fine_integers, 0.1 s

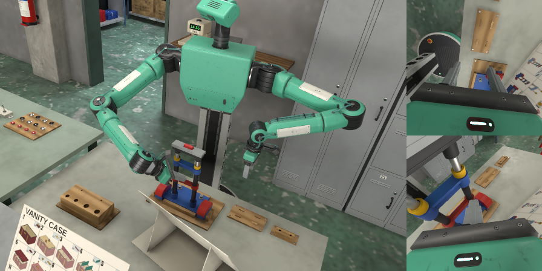R 530 3 229, -46 70 -55, 83 55 0, 0. L 387 259 241, 0 -1 -100, 98 -21 0, 60. Base. Camera 1537 269 1141, -82 -16 -55, -26 96 10
53031,281,22935,-10440,-19429,-5599,0,38736,25890,24051,24338,19732,-175,5975,0,0,0

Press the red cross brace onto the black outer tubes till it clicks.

50986,-2189,20724,-8864,-18741,-5410,26,38720,25878,24053,24335,19729,-180,5975,1,0,2
